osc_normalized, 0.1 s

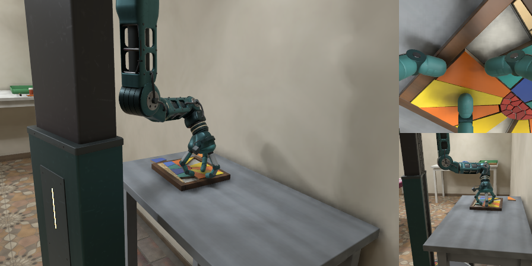R 321 -24 827, 0 -1 -100, 5 100 -1, 46, tips 0 -31 137, 27 16 137, -27 16 137. Base. Camera -434 -632 1230, 75 62 -25, 64 -76 4

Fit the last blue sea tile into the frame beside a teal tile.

[0.023, 0.051, 0.056, 0.005, -0.096, 0.014, 0.35, 0.000, 0.000, 0.000, 0.000, 0.000, 0.000, 0.000, 0.000, 0.000, 0.000, 0.000, 0.000]
